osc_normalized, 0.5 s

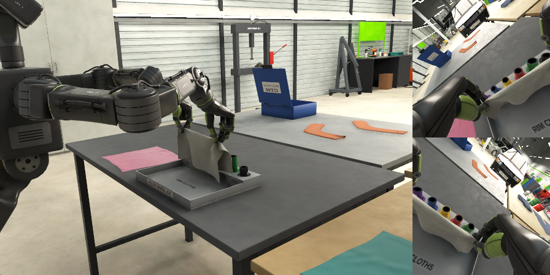R 528 -330 167, 1 0 -100, 100 1 1, 0, tips 20 39 124, 21 54 125, 4 50 122, -10 40 66, -21 39 59. L 527 -117 168, 2 0 -100, -100 0 -2, 0, tips 20 -38 124, 21 -54 124, 4 -51 123, -10 -40 66, -21 -39 60. Base. Camera -140 -1215 439, 56 80 -23, 81 -58 -5

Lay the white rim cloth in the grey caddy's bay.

[-0.244, -0.001, -0.377, 0.000, 0.000, 0.000, 1.00, 0.000, 0.000, 0.000, 0.000, 0.000, 0.000, 0.000, 0.000, 0.000, 0.000, 0.000, 0.000, 0.000, 0.000, 0.000, -0.236, -0.002, -0.373, -0.002, 0.001, 0.015, 1.00, 0.000, 0.000, 0.000, 0.000, 0.000, 0.000, 0.000, 0.000, 0.000, 0.000, 0.000, 0.000, 0.000, 0.000, 0.000, 0.000, 0.000, 0.000]
